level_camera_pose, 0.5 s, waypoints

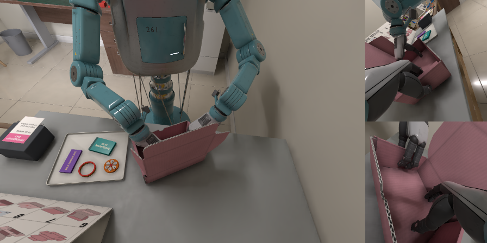R -54 576 287, 0 100 -1, 84 -1 -55, 72, tips 16 3 125, 21 91 125, 4 90 125. L 84 560 374, 1 100 0, 89 -1 45, 8, tips 16 -45 122, 21 -67 124, 4 -68 124. Base. Camera 1333, 4 77 63, 100 -5 0
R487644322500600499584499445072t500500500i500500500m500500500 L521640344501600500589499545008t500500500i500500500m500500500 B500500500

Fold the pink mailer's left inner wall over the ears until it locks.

R486642324499600501585501448059t499508500i500490500m500491500 L520640343500600500589500545000t502481491i500510498m500503499
